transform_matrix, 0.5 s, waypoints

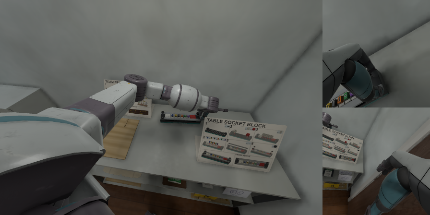R 152 -500 587, 0 0 -100, 100 0 0, 119, tips 21 -14 152, 30 130 154, 6 130 154. L 776 101 75, -3 -1 -100, -86 -50 3, 16, tips 21 -32 153, 23 -82 155, 9 -55 92. Base. Head 34 44. Camera 125 44 730, 59 40 -70, 56 -83 0
right matrix: 0.000 1.000 -0.003 0.152 1.000 0.000 0.000 -0.500 0.000 -0.003 -1.000 0.587; gripper: 0.119; thumb: 0.021 -0.014 0.152; index: 0.030 0.130 0.154; middle: 0.006 0.130 0.154
left matrix: 0.504 -0.863 -0.028 0.776 -0.864 -0.504 -0.011 0.101 -0.005 0.029 -1.000 0.075; gripper: 0.016; thumb: 0.021 -0.032 0.153; index: 0.023 -0.082 0.155; middle: 0.009 -0.055 0.092
base: 0.000 0.000 0.000
head: 0.598 0.772

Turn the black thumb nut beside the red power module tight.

right matrix: 0.000 1.000 -0.001 0.151 1.000 0.000 -0.001 -0.498 -0.001 -0.001 -1.000 0.588; middle: 0.006 0.130 0.155
left matrix: 0.506 -0.862 -0.029 0.784 -0.862 -0.506 -0.014 0.143 -0.002 0.032 -0.999 0.075; gripper: 0.017; thumb: 0.022 -0.032 0.153; index: 0.022 -0.084 0.154
